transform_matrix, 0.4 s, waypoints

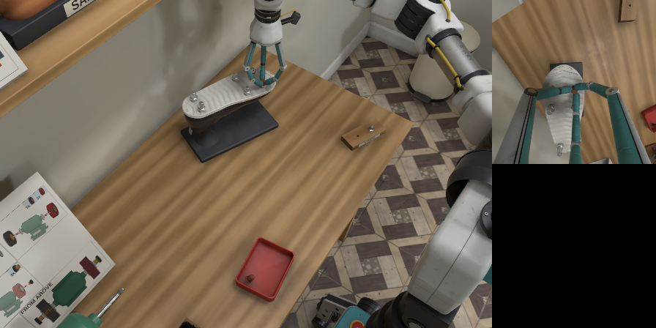R 632 -214 184, -1 0 -100, -62 79 1, 9, tips 0 -11 199, 12 1 200, -4 9 198. Base. Camera 113 537 1071, 35 -47 -81, -78 -63 3
matrix: -0.786 -0.619 -0.005 0.632 -0.619 0.786 0.003 -0.214 0.002 0.006 -1.000 0.184; gripper: 0.009; thumb: 0.000 -0.011 0.199; index: 0.012 0.001 0.200; middle: -0.004 0.009 0.198
base: 0.000 0.000 0.000

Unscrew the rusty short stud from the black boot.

matrix: -0.714 -0.700 -0.007 0.632 -0.700 0.714 0.003 -0.214 0.002 0.007 -1.000 0.184; gripper: 0.000; thumb: 0.000 -0.004 0.197; index: -0.004 0.001 0.195; middle: -0.003 -0.005 0.195
